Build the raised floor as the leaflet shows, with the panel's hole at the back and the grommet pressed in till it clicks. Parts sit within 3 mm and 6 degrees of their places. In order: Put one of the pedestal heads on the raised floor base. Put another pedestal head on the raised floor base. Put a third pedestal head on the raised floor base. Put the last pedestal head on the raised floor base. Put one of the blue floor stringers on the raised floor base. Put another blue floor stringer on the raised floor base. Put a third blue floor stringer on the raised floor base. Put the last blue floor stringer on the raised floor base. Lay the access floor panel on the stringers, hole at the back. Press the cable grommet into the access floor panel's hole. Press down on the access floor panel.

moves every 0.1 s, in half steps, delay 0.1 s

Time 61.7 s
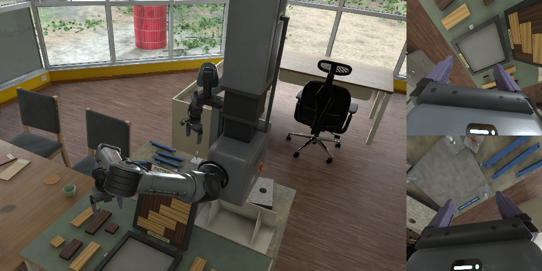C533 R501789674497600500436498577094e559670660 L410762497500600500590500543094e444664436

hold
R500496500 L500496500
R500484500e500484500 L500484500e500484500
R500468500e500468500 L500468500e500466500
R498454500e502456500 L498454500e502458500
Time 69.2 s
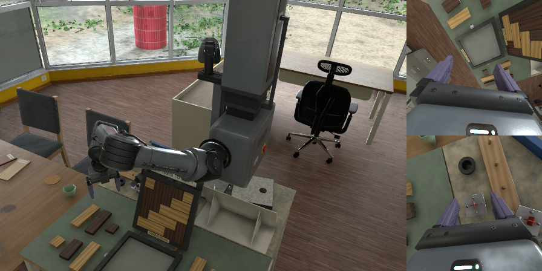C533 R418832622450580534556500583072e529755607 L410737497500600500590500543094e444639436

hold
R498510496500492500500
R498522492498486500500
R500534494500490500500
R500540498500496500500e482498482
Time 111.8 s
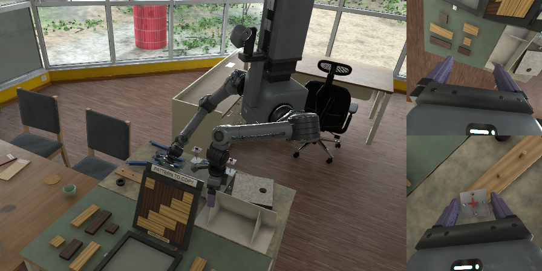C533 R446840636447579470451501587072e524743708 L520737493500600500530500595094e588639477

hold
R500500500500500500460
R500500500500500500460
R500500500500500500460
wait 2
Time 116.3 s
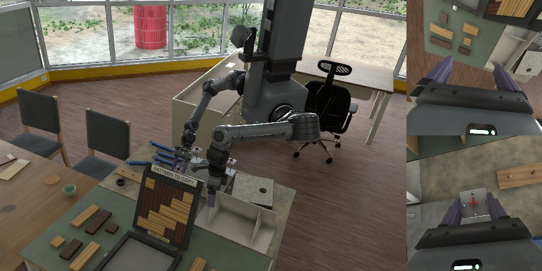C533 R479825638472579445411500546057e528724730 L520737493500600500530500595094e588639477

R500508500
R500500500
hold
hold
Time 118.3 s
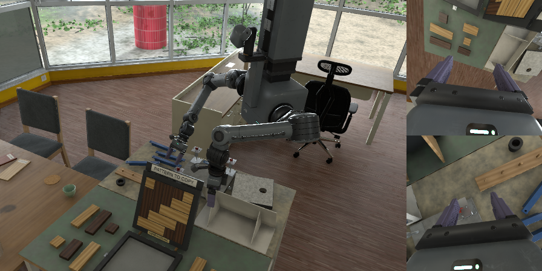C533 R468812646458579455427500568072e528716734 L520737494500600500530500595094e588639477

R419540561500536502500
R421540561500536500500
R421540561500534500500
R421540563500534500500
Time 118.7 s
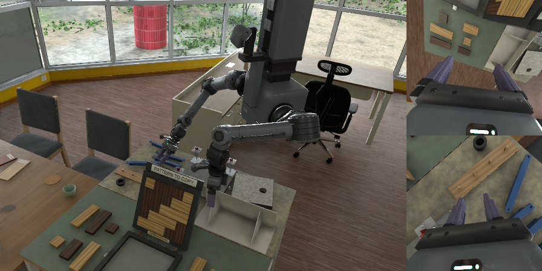C533 R450820659447579468448500585042e527723730 L520737493500600500530500595094e588639477

R421540563502536500500
R421540563502536502500
R423540561500534502500
R429538559500534500500
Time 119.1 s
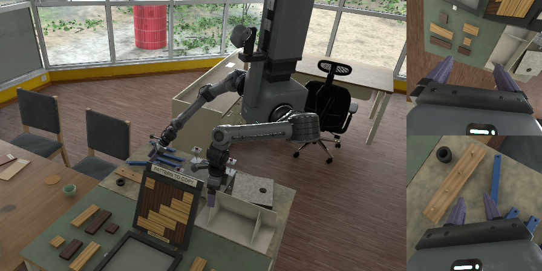C533 R430831675440579485476500597042e523732721 L520737493500600500530500595094e588639477

R439532549502528500500
R455524535502520500500
R478512518500512500500
hold
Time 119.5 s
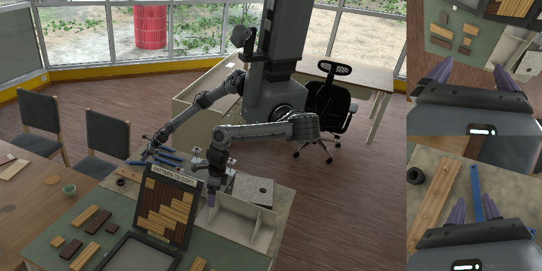C533 R417837685438579497495500600042e517738709 L520737493500600500530500595094e588639477

hold
hold
R500522500502498502500
R502544500
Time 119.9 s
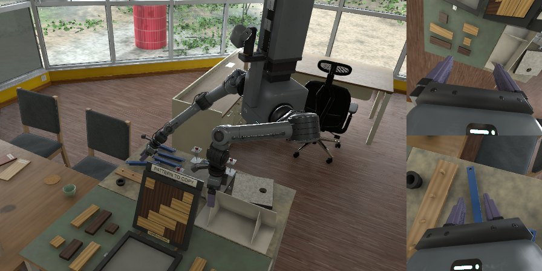C533 R416838686438579499499501600042e517738708 L520737493500600500530500595094e588639477

R504550496
R502538500
R500522502
hold
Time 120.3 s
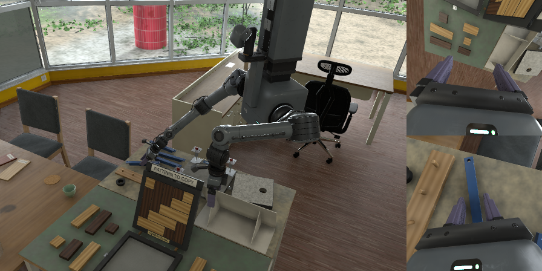C533 R416848686438578499498500600042e515742699 L520737493500600500530500595094e588639477

hold
R502500500500500500460
R502500500500500500460
R500500500500500500460
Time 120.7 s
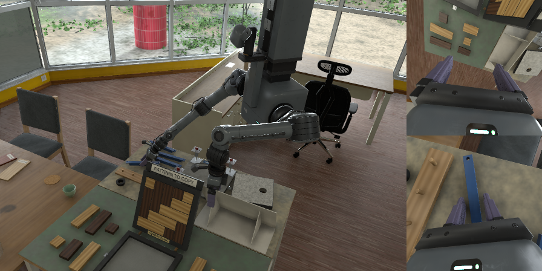C533 R416849686438578499498500600042e515743698 L520737493500600500530500595094e588639477

hold
R500500500500500498467
hold
R500500500500500500500
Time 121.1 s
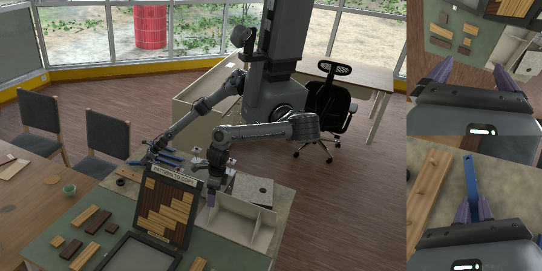C533 R416849686438578499498500600022e515743698 L520737493500600500530500595094e588639477

hold
R502496500
R510466496500496500500
R522436494500490500500
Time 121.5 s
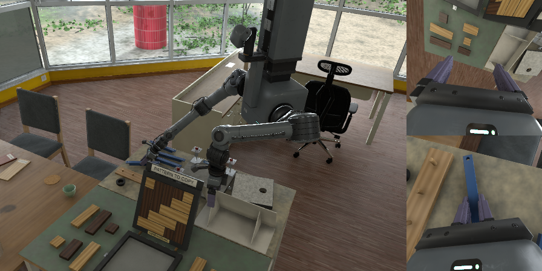C533 R416848686438578499498500600022e515743699 L520737493500600500530500595094e588639477

R548432491500478500500
R576444477500468500500
R592460471500464500500
R592466471500462500500
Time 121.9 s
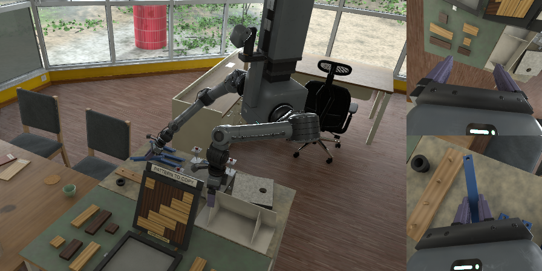C533 R427835683439578490483499599022e523733719 L520737494500600500530500595094e588639477

R590468473500460500500
R590468473498460500500
R592468473498462498500
R592468475500462498500
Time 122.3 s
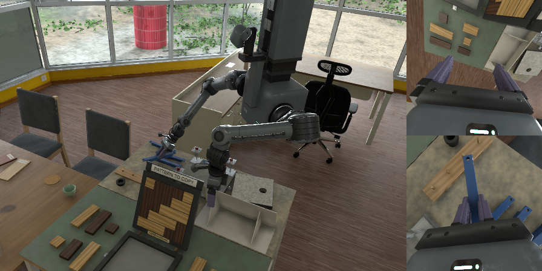C533 R448828677444578473455499589022e529721732 L520737493500600500530500595094e588639477

R592468475500462500500
R594468473498462500500
R594470473498462500500
R592470475500462500500
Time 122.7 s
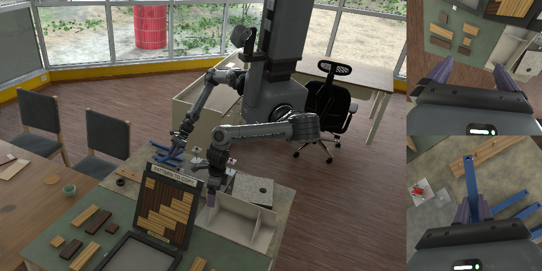C533 R469821672455579458431500573022e532708740 L520737493500600500530500595094e588639477

R594476477500462500500
R588486477500464500500
R560512485500476500500
R528530492500488500500
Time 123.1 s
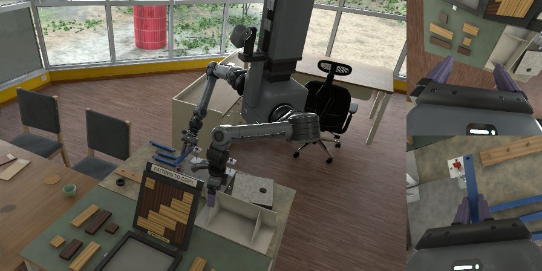C533 R489816667468579447414499550022e533699743 L520737494500600500530500595094e588639477

R510524496
R504508500
hold
hold
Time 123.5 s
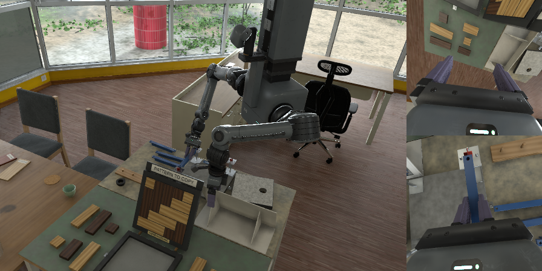C533 R493820665471579445411499546022e533703742 L520737493500600500530500595094e588639477

R498500500
R498502500498500498500
R498506500
R498508500
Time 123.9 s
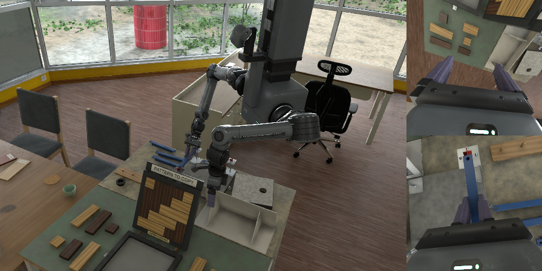C533 R493821666472579445411500546022e533703742 L520737493500600500530500595094e588639477

R500508498
R500508500
R500508500
R500508500
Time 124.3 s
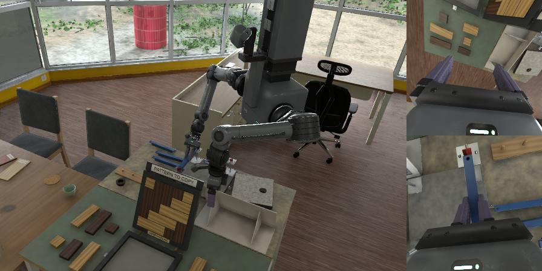C533 R493823666472579445411500546022e534705742 L520737493500600500530500595094e588639477

R500508500
R498508500
R500510500
R500500500500500500500
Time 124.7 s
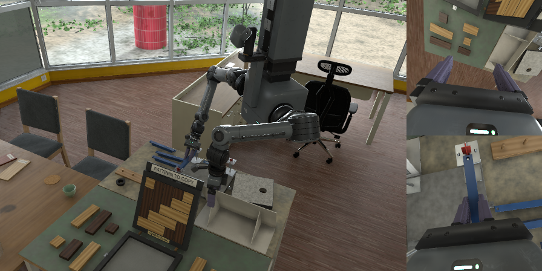C533 R493824665471578444411500546022e534707741 L520737494500600500530500595094e588639477

R500500500502500500500
R500500500
hold
hold
hold
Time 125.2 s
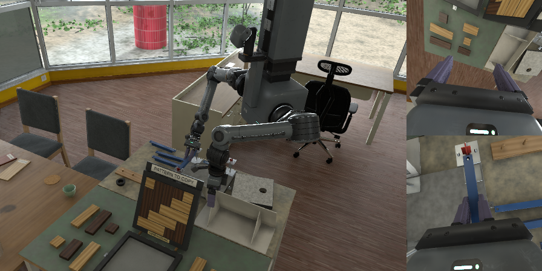C533 R493824665471578444411500546022e534706741 L520737493500600500530500595094e588639477

R500500502500500498520
hold
R500500502502500500500
hold
hold
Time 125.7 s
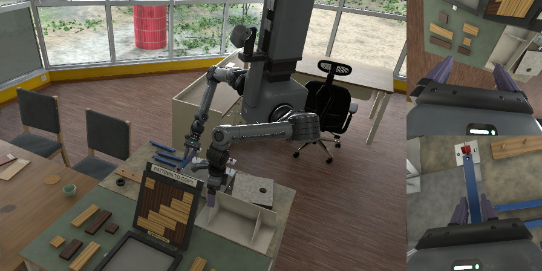C533 R493824666472578445411500546038e534706741 L520737493500600500530500595094e588639477

hold
R500498498500502500500
R498476500500512500500
R496448504500524500500
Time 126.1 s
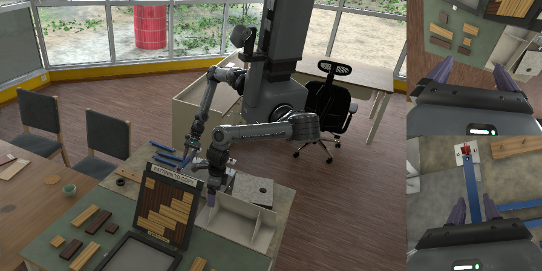C533 R493823666471578445412500547042e534706741 L520737493500600500530500595094e588639477

R488448518502530500500
R478466530500534500500
R467488542500538500500
R463504551500538498500
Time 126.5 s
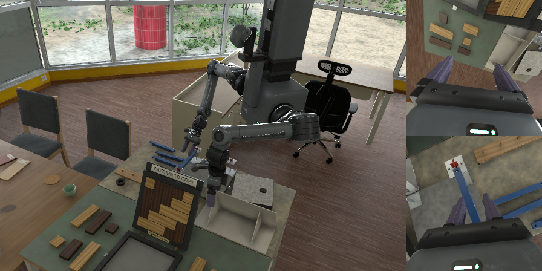C533 R490814669460579453424500564042e533697743 L520737493500600500530500595094e588639477

R459514557500536500500
R457518559500536500500
R457524561500538500500
R455524563502538500500
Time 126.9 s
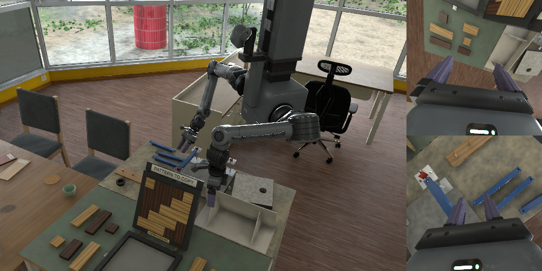C533 R480817683448579468448501586042e534698743 L520737493500600500530500595094e588639477

R457524563500536498500
R457524563500536500500
R459524563502538500500
R459526561502538500500
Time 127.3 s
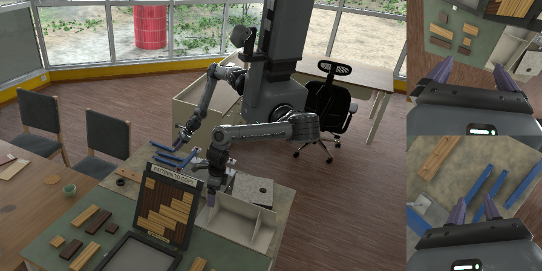C533 R470823697442580484475501597042e534702743 L520737494500600500530500595094e588639477

R457524563500536500500
R459524563500536498500
R461524563500538498500
R461524563502538500500
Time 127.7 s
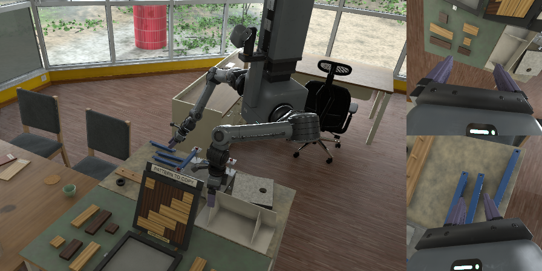C533 R461829712440580501503501600042e534708741 L520737494500600500530500595094e588639477

R461524563502536500500
R461524563500536498500
R461522561500536498500
R463522559502536500500
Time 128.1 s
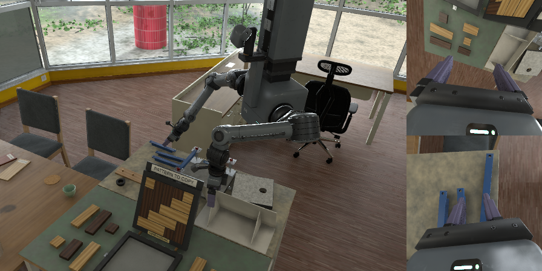C533 R452834726444581518531501595042e533716737 L520737494500600500530500595094e588639477

R471520550502530500500
R479516538500524500500
R488508522500514500500
R496502508
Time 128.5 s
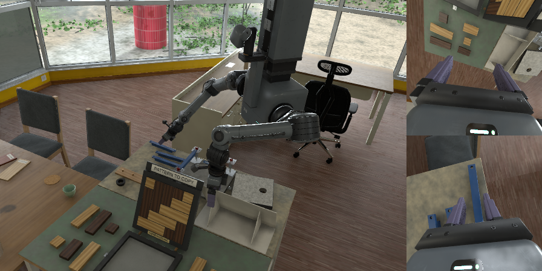C533 R446838736449580530551500586042e531724731 L520737493500600500530500595094e588639477

hold
hold
R500522498
R502546498500500498500
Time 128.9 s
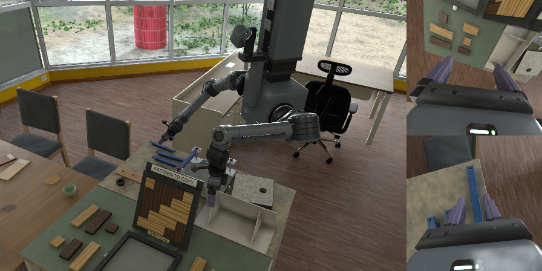C533 R445839737449580530551500586042e531725731 L520737494500600500530500595094e588639477

R504550496
R502538500
R500522502
hold
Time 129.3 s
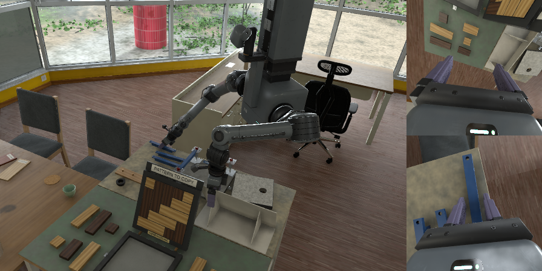C533 R446848736450581530551500586042e530732724 L520737493500600500530500595094e588639477

hold
R500498500500500500460
R500500500500498500460
R500500500500500500460
hold
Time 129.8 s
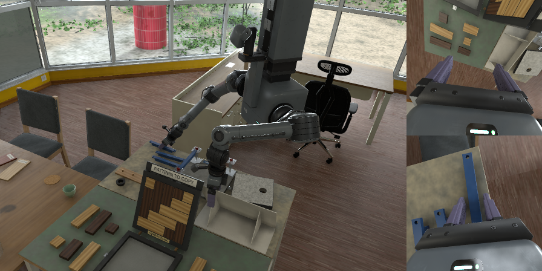C533 R446849736449581530551500586042e530733724 L520737493500600500530500595094e588639477

R500500500500500500468
R500500500
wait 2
R502496498500498500500
R516476488500492500500
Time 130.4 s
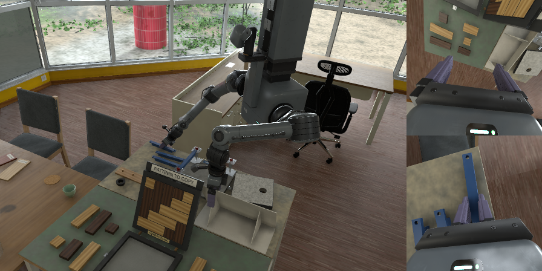C533 R446849736450581530551500586022e530733724 L520737493500600500530500595094e588639477

R532452478500484500500
R551442467500476500500
R565444453500470500500
R573448449500466500500
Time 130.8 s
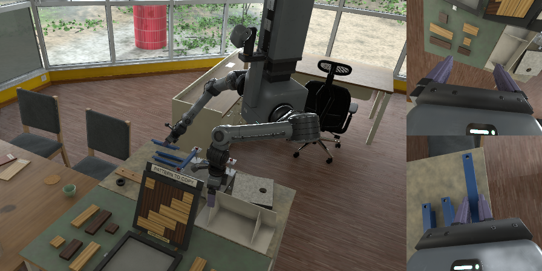C533 R453840731446581524541500591022e533722734 L520737494500600500530500595094e588639477

R571450449500466500500
R571448449500466500500
R573448449498466500500
R573450449498466500500
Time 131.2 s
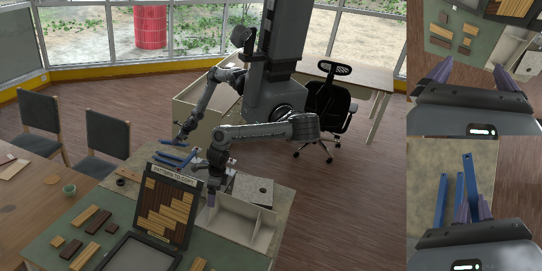C533 R469828720442581510516499599022e535705742 L520737493500600500530500595094e588639477

R573450449500466500500
R573450449500466500500
R573450449500466500500
R571450451500468500500
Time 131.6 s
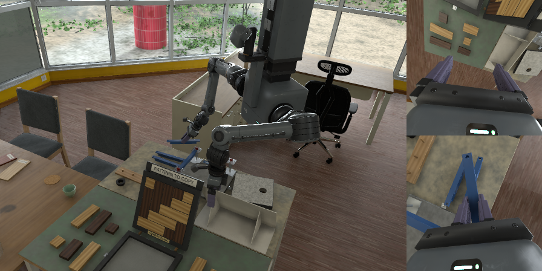C533 R486817709442581495490500600022e534691745 L520737493500600500530500595094e588639477

R569452453498470500500
R557462461498474500500
R540472471500480500500
R520484484
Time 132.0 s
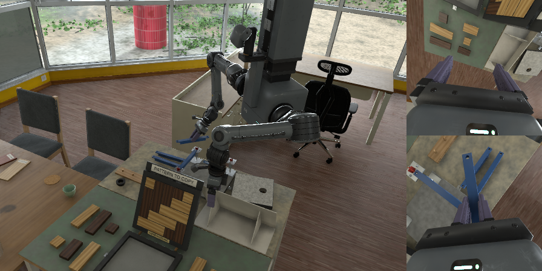C533 R499807700444581482470500595022e532682745 L520737493500600500530500595094e588639477

R506496496
hold
R500500500
B499501501
B495505508
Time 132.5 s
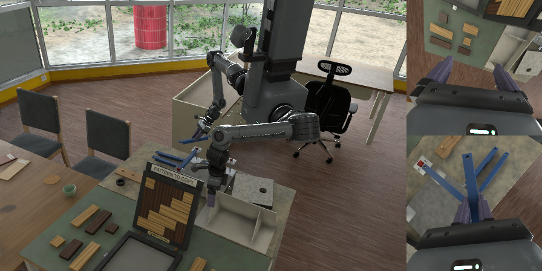C533 R503805697445581479464500593022e532681745 L520737493500600500530500595094e588639477

B487513522
B477522538
B469529552
B463534561
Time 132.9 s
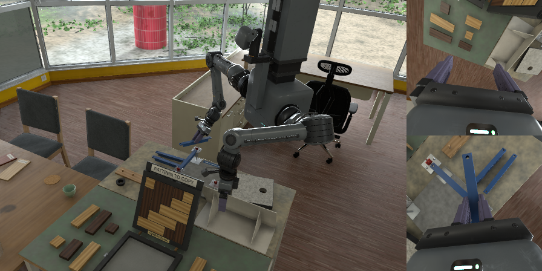C533 R504804688447581476458500591022e530681737 L535737486500600500524500597094e603639474

B460537566
B459538568
B460536565
B465532558
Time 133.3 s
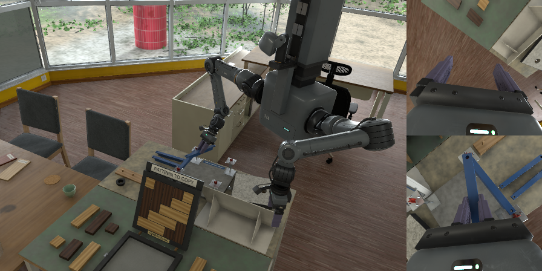C533 R513805660453581465441500580022e528681713 L584737468500600500504500600094e653639470

B472527548
R496498500498498502500 B480519534
B489510519
R496498504500500500500
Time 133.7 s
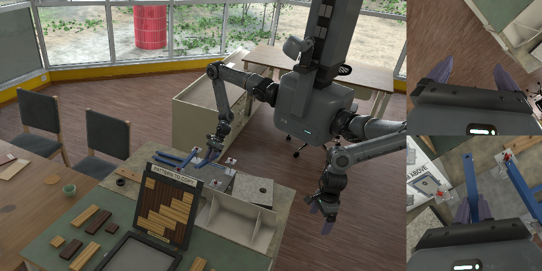C533 R524805640459581458429500570022e530681696 L622737461500600500489500599094e691639474

hold
hold
hold
hold
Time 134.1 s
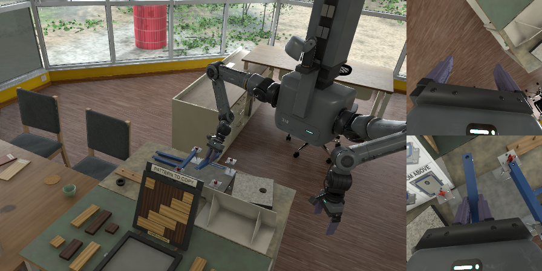C533 R524805639459581458428500569022e530681695 L624737462500600500488500599094e692639475

hold
R530508496500490500500
R562518493500478500500
R580526491500474500500
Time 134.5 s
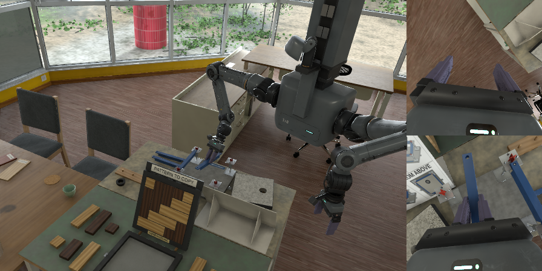C533 R526805639461581456426500567022e531682695 L624737462500600500488500599094e692639475

R582530493500472500500
R576534493498474500500
R564540493498478500500
R536542497500488500500
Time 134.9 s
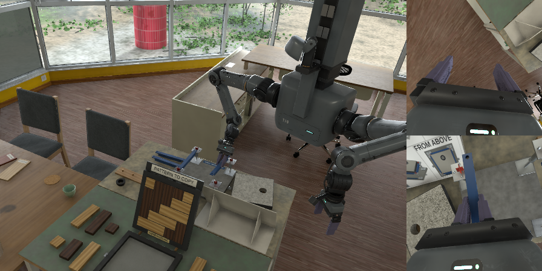C533 R542811637469581450415500552022e535692698 L624737462500600500488500599094e693639475

R512538498
R500522500
hold
hold
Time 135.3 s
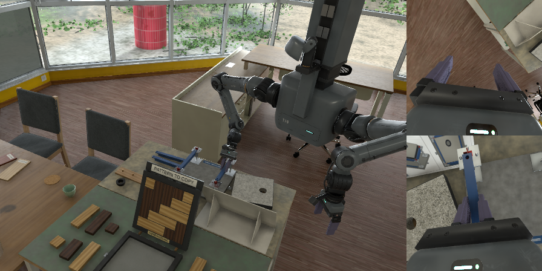C533 R549820637473580447411500546022e539700700 L624737462500600500488500599094e693639475

hold
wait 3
R498498502
hold
R498500500500498500500
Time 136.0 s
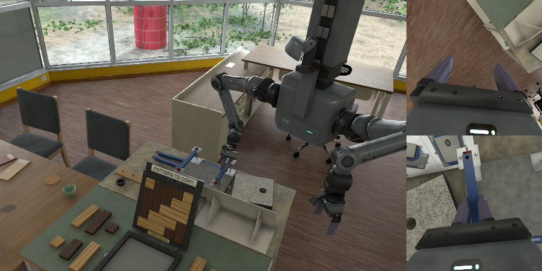C533 R549820637473581447411500546022e539700700 L624737462500600500488500599094e693639475

R500500500
R500498500500500500500
R500502500
R500506500
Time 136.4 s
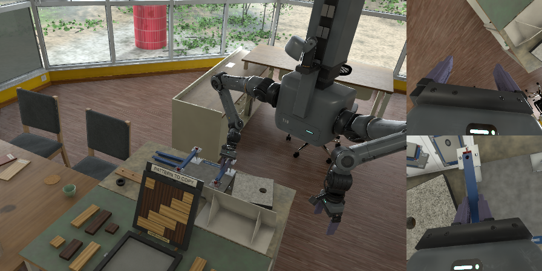C533 R549820637473581447411500545022e539699700 L624737462500600500488500599094e693639475

R500508500
R502510500
R502510500
R500508500
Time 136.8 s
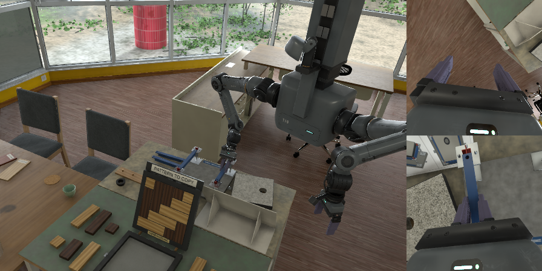C533 R549822637473581447411500545022e539701700 L624737462500600500488500599094e693639475

R500508500
R500508500
R500510500
R500508500
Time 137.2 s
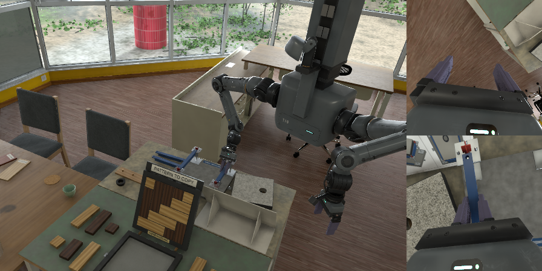C533 R549824637473581447411500545022e540703700 L624737462500600500488500599094e693639475

R500500500
hold
hold
hold
hold
